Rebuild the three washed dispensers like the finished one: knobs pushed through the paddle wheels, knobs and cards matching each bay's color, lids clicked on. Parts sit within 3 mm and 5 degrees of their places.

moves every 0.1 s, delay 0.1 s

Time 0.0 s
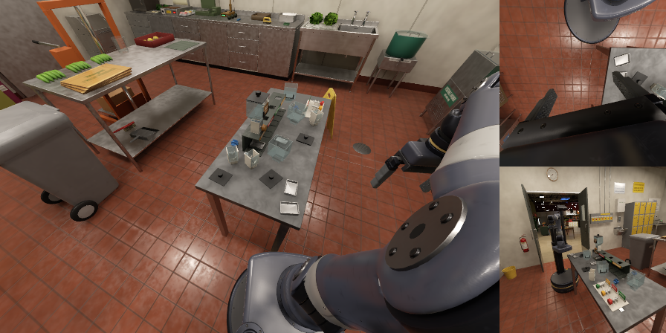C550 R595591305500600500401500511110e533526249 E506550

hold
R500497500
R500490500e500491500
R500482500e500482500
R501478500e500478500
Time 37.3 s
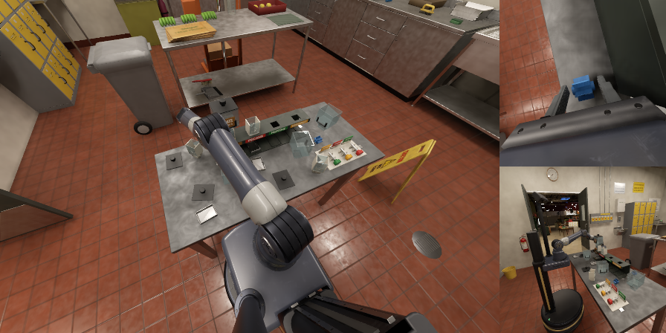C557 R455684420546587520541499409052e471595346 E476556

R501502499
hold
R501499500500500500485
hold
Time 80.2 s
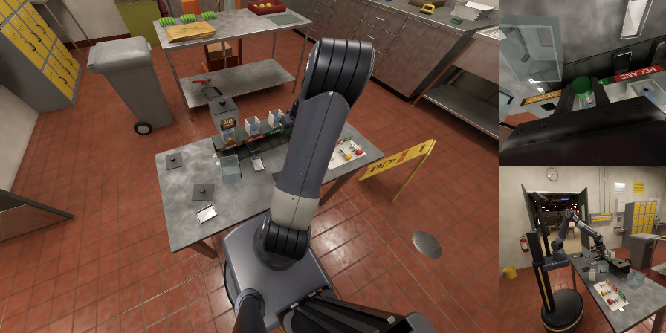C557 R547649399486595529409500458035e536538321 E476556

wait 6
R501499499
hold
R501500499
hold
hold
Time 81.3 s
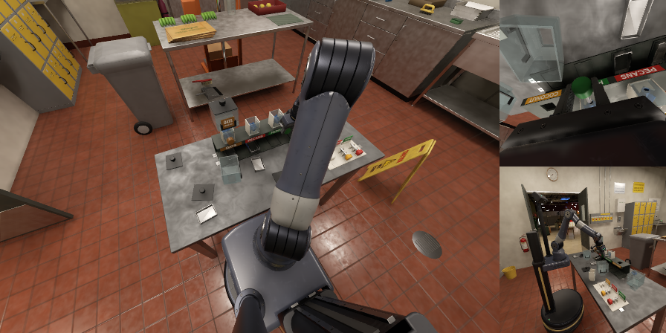C557 R547649399486595529409500458035e536538321 E476556

R498500502
R496500505500499500500
R496500506
R497499505
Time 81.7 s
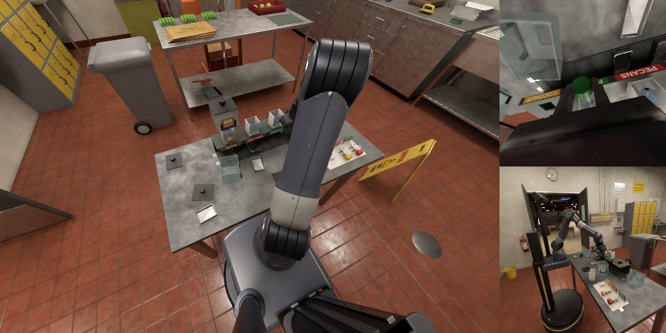C557 R546649401486595529410500457035e536539322 E476556

R498498504
R498497503501500500490
R498497503
R498497503
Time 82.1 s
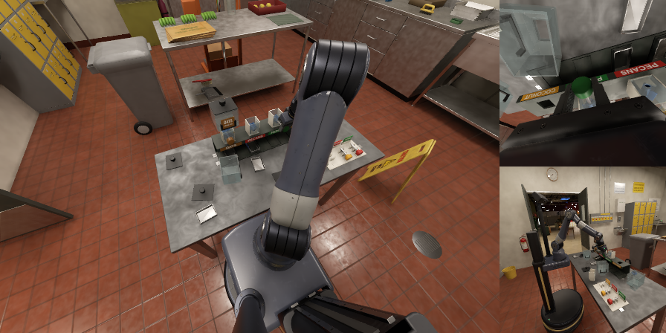C557 R545648403486595529410500457034e536539323 E476556

hold
hold
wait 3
R498500504
R495500509
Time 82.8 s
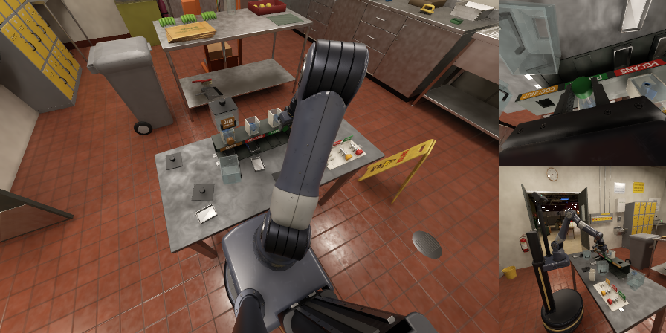C557 R545648403486595529410500457034e536539323 E476556

R493502514
R491503519
R490503521
R490503521
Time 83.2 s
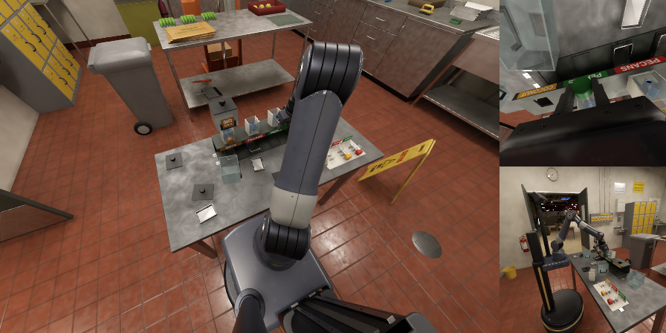C557 R543648407486595528410500457034e535541326 E476556

R490503521
R491503519
R491503518
R492503516
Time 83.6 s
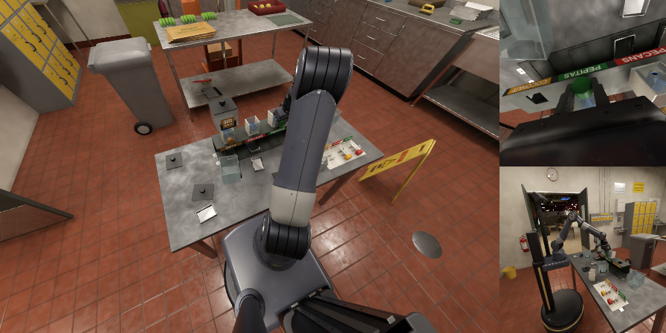C557 R541650413486595528410500457034e534544330 E476556

R494502512
hold
hold
R499502502505500502500
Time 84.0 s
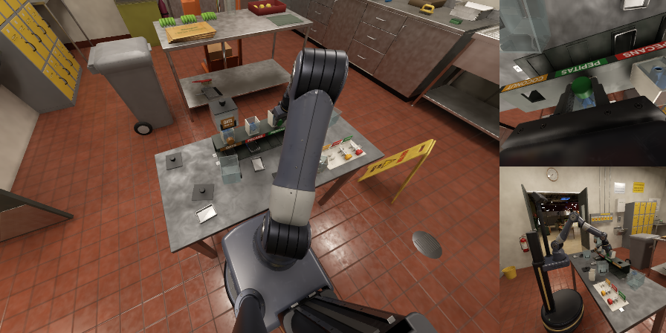C557 R540650415487595528410500457034e534545332 E476556

R501503498509500504500
R501505497511500505500
R501507497509500505513
R501504499506500503500
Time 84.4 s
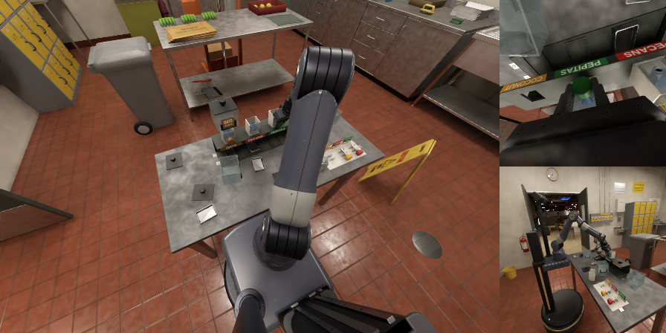C557 R540651414482591538409500458034e535544329 E476556

hold
hold
R500498499
R502494494
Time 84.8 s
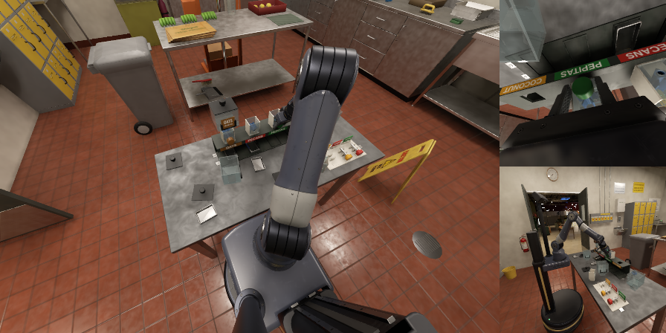C557 R541652414480588543409500458047e536543329 E476556

R505489488
R508483482
R511479477500499500506
R521478470
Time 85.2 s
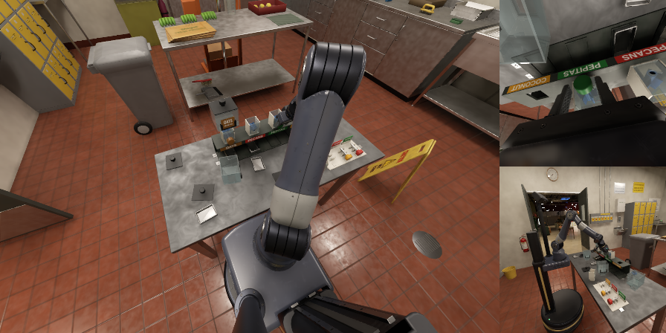C557 R542648409480588543409500458047e537540324 E476556

R530481466
R531485467
R528489472
R520493481
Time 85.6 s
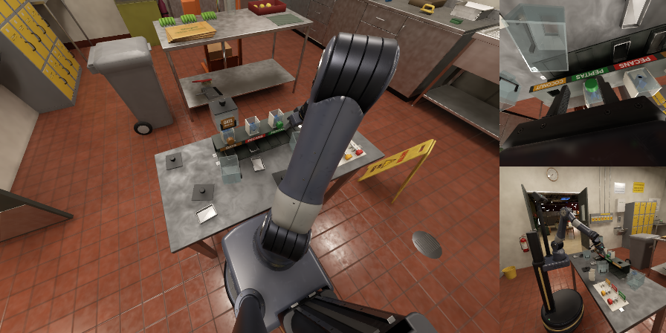C557 R553640396480588543410500457053e539534312 E476556

R512495489
R505498494
hold
hold
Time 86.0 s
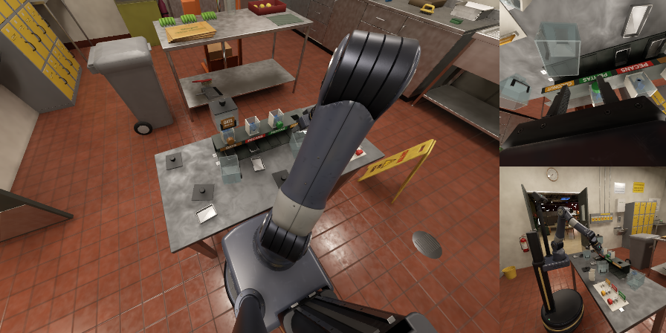C557 R559637390480588543410500457053e540532308 E476556

hold
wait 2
B500494500
B501483500
B501470501
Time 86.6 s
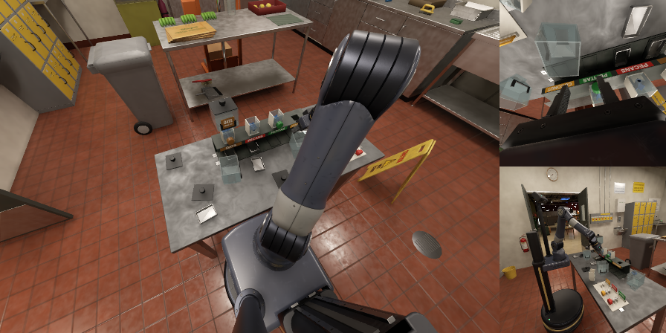C557 R559637390480588542410500457053e542532309 E476556

R502500501 B502459501
B502450501
B502444501
B503439501
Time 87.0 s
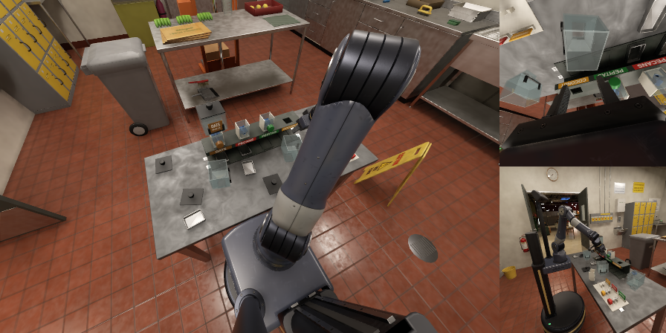C557 R559637390480588542410500457053e540532308 E476556

B503434501
B503434501
B503436501
B503442501
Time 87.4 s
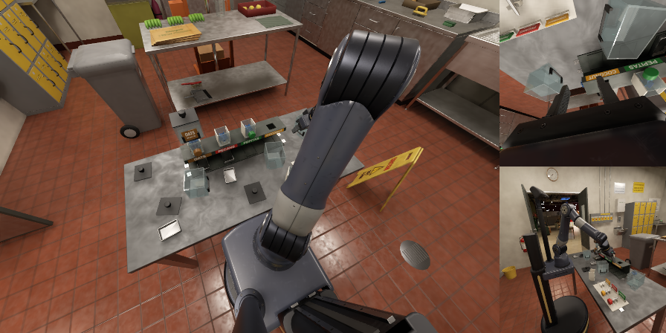C557 R559638390480588542410500457053e540532307 E476556

B502448501
B501457500
B501467500
B501479500
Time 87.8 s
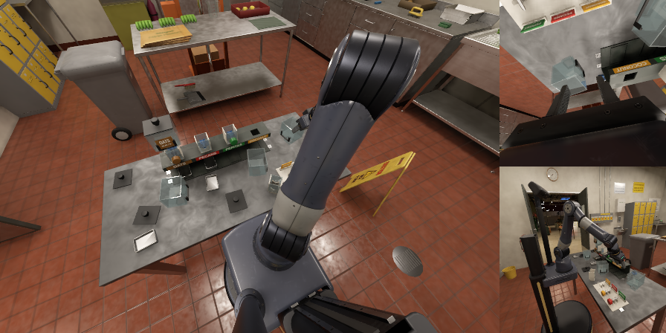C557 R559638390480588542410500457053e540532307 E476556

hold
hold
hold
hold
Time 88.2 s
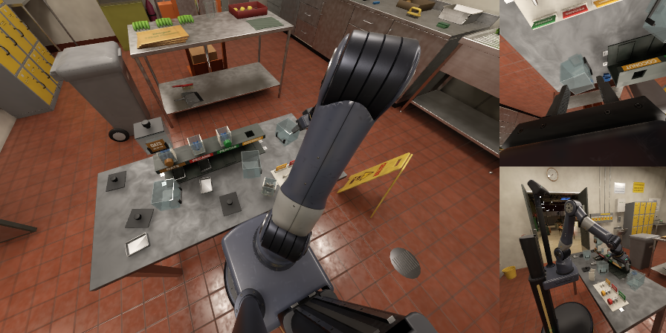C557 R558638390480588542410500457053e540532307 E476556

hold
hold
hold
R506505494
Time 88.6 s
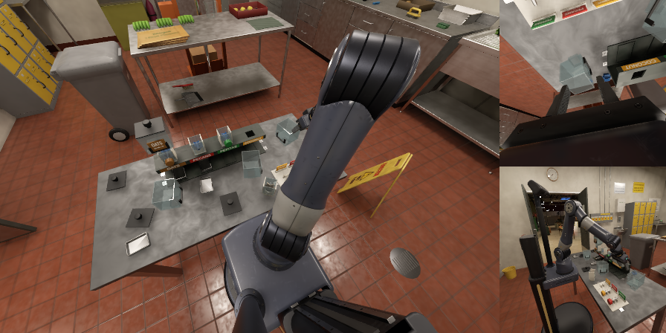C557 R559638390480588542410500457053e540532308 E476556

R514513486501500500500
R525522476502501501500
R533528467502501501500
R538530463502501501500
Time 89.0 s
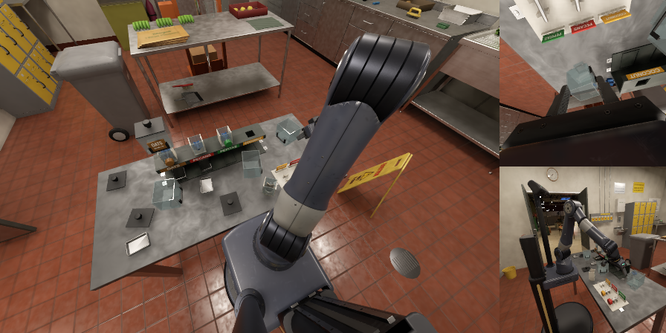C557 R566644383479587544409500458053e544533308 E476556

R539531462502501501500
R539531462502502500500
R536532465502501500500
R527534473
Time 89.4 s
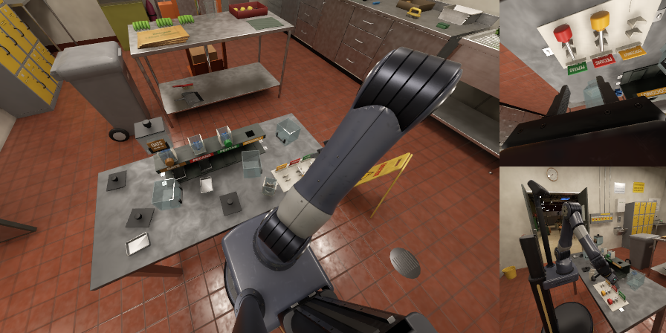C557 R582658366479585548409500459053e557537307 E476556

R516533484501501500500
R507526493
R502517498
R499508500
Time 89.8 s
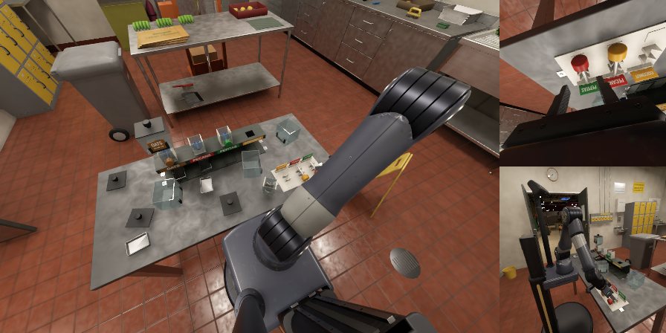C557 R588671360479585549408500460053e569545309 E476556

R499502500
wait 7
R499500500
hold
R499500500
hold
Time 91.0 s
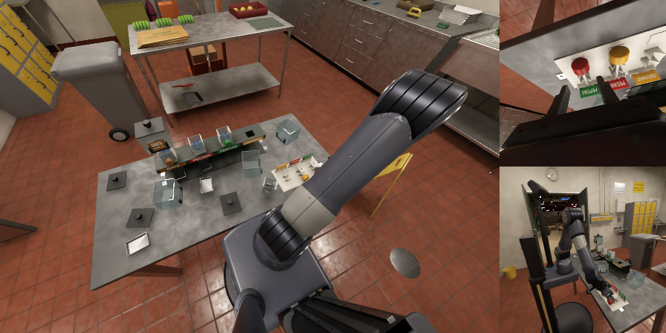C557 R588672360479585549408500460053e570546310 E476556

hold
R498507500500499500500
R497515501
R498522501
R500524500500500500491
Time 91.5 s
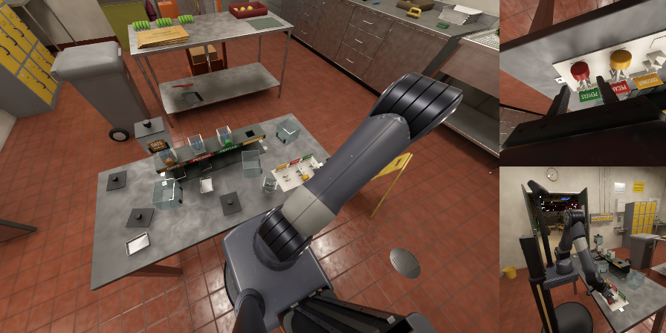C557 R588676360479585549409500459053e572548311 E476556

R500520499
R500514499
R500507500
hold
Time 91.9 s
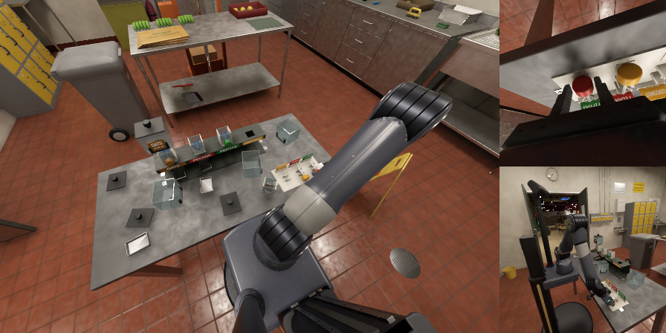C557 R588684360478585549409500459044e577555315 E476556

hold
R499499499500500500487
hold
hold
hold
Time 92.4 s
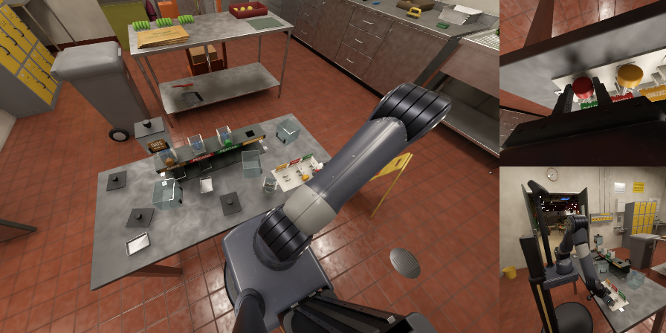C557 R588684360478585548409500459036e577555315 E476556

hold
hold
R500490500
R498480500
R488470500
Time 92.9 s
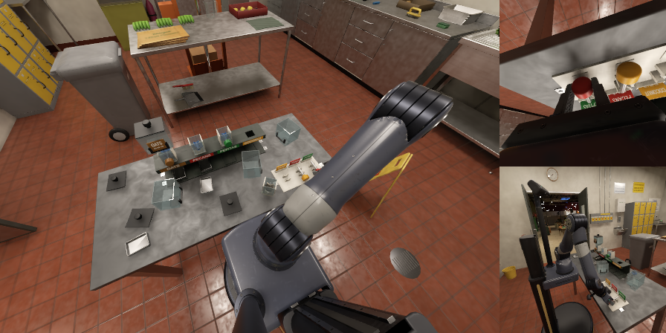C557 R588682360479585549409500459035e576554315 E476556

R477464501499500499500
R463461501498500499500
R453463501
R447466502498499500500
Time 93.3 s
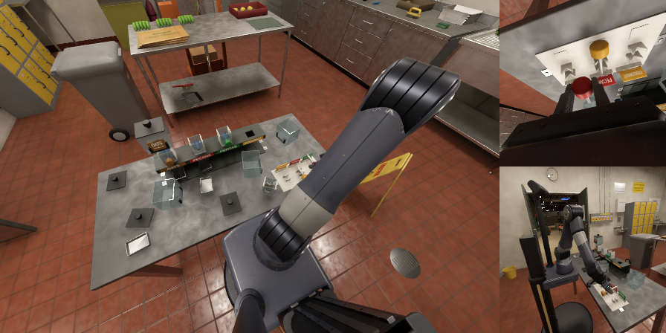C557 R576667361480586547409500460035e563542310 E476556

R445470503497499499500
R443472503
R443475503498500500500
R442478503497500500500
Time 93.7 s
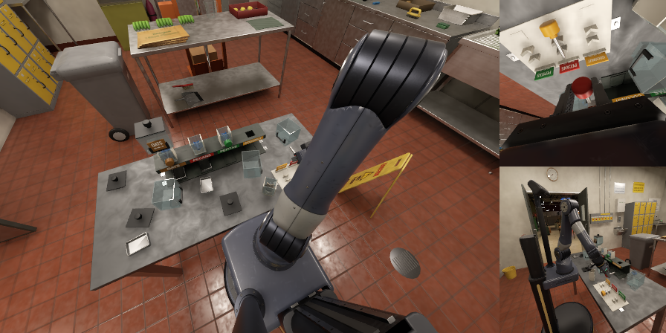C557 R553654362481588544409501459035e543531302 E476556

R441481502497500499500
R439484501497500499500
R439488500497500499500
R441492498497500500500
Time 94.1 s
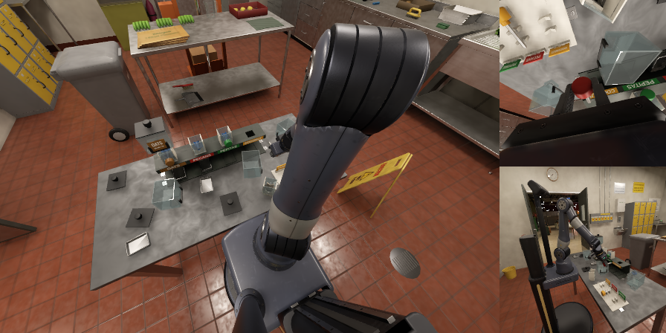C557 R527647364483590540409501459035e528526293 E476556

R441495496497500500500
R441498494497500500500
R440501491497500499500
R440503487497499499500
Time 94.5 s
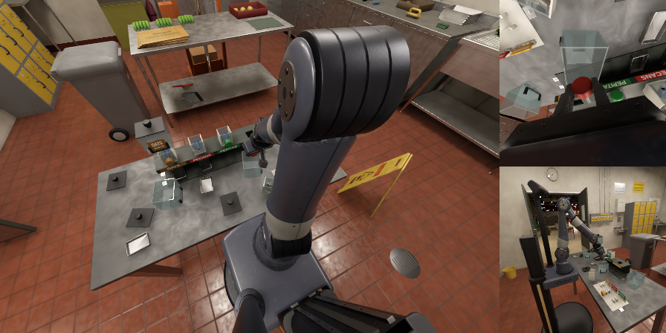C557 R502645362485592536409501459035e521525289 E476556

R440504484497499500500
R441504482496500500500
R441504481
R442503481497500499500
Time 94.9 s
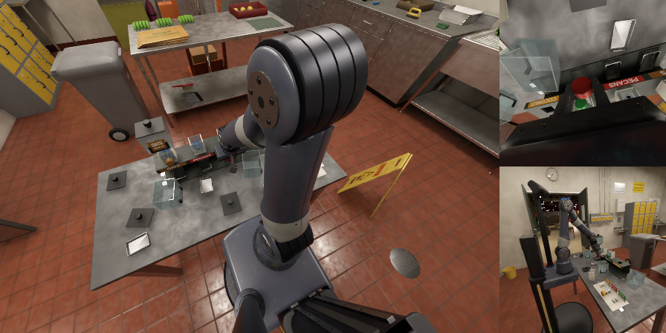C557 R474647355486594532409501459035e511526291 E476556

R445502483497500499500
R455502493
R467503503
R481504511499500501500
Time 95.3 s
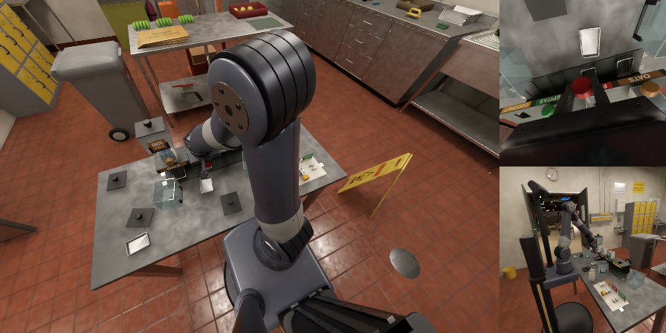C557 R455647351487595530409501459035e503528294 E476556

R491504512
R497502508
hold
hold
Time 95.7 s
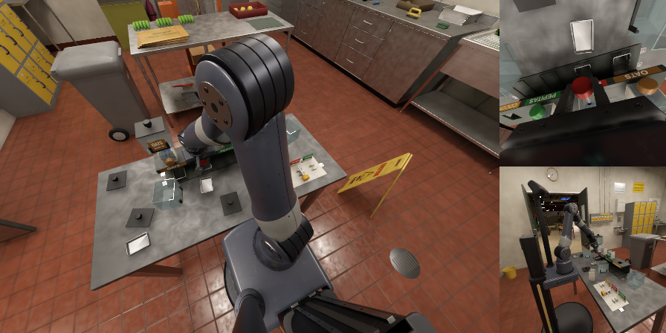C557 R451649355487595529409500459035e499530298 E476556

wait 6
R502499500
hold
hold
hold
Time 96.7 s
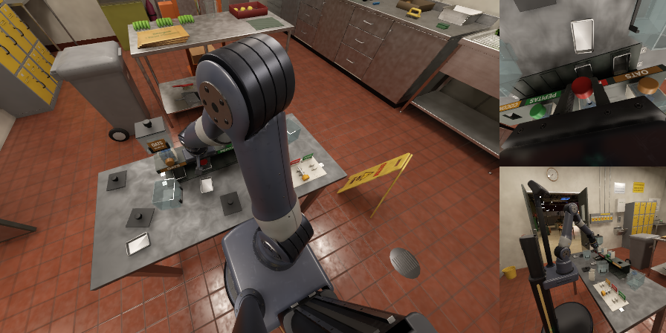C557 R452649355487595529409500459035e499530298 E476556

R500500504500499500500
R499501508
R499501509
R499500506
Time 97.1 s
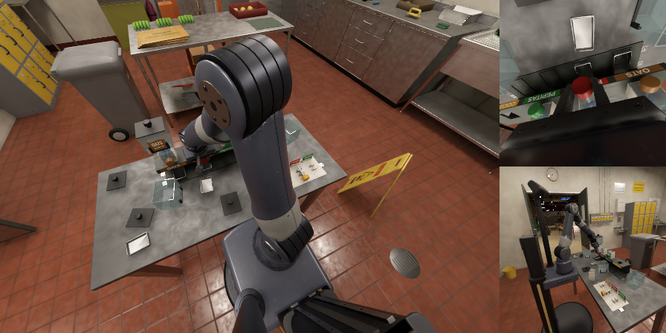C557 R451649358487595529409500458035e498531299 E476556

R499498504
R499497504500500500490
R499497504
R499497504
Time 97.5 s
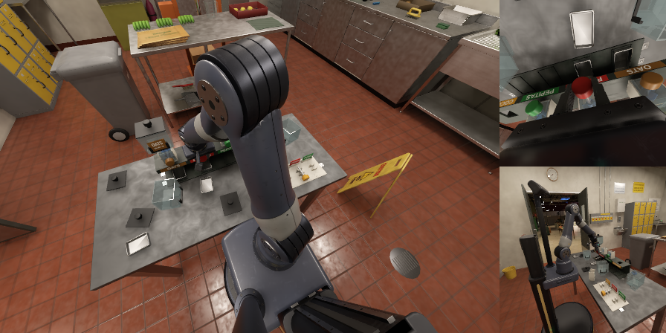C557 R450649359487595529409500458034e498531300 E476556

hold
hold
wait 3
R499500505
R497501509
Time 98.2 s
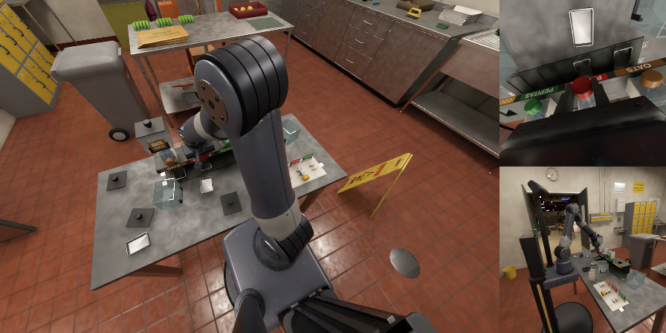C557 R450648360487595528409500458034e498531301 E476556

R494502514
R492502519
R492503520
R492503520
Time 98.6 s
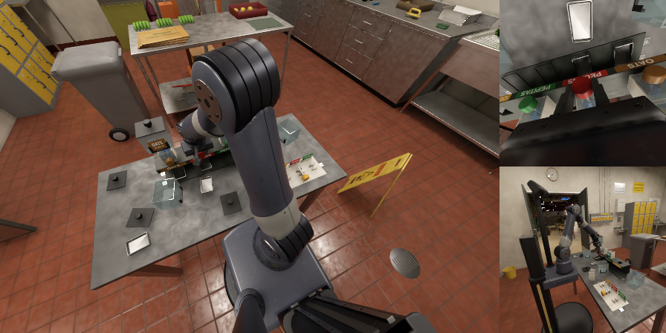C557 R448649365487595528409500458034e496533304 E476556

R492503519
R493502518
R494502517
R494502515
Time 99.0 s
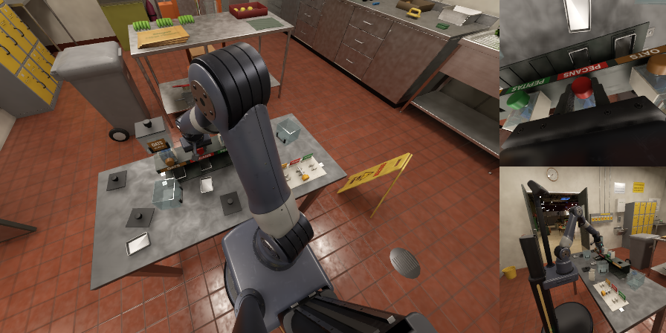C557 R446650371487595528409500458034e493536308 E476556

R496501511
hold
hold
R500502503506499503500
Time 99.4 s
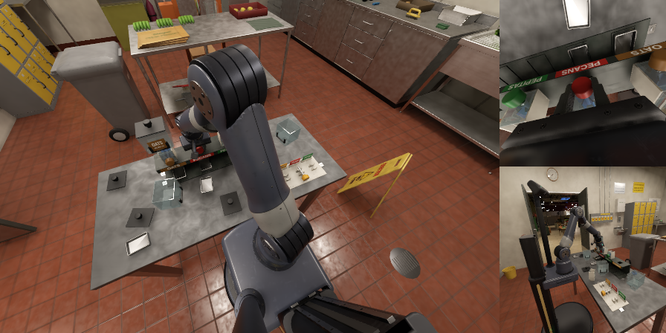C557 R445650372487595527409500458034e492537310 E476556

R502503499510500504500
R503505498511500504500
R502506498509500504513
R501504499505500503500
